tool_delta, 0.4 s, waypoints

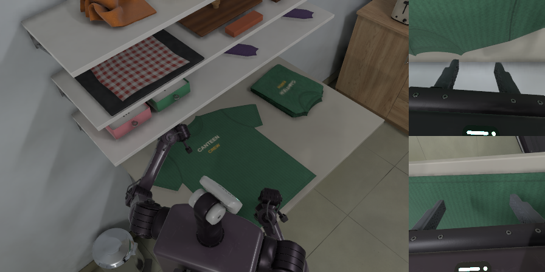R 184 1420 696, 4 97 24, -75 19 -63, 110. L -238 1398 1091, -30 81 51, -86 0 -51, 60. Base. Camera 1495, -5 79 62, 100 6 0

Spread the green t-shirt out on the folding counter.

R498514501495502500476 L498500509498507496500 B500500500
